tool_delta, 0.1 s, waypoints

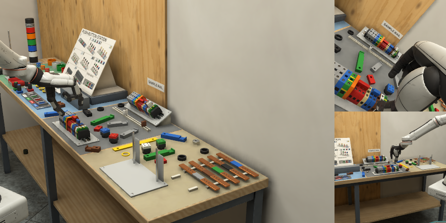R -393 618 1743, 26 95 16, 80 -30 52, 39, tips 22 25 177, 21 109 178, 9 61 105, -14 57 94, -30 56 85. Base. Camera 1532, 0 34 94, 100 0 0

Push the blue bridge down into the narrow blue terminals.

R500500501500500500492t568554479i506557487m496545559r497519546l498505525 B500500500
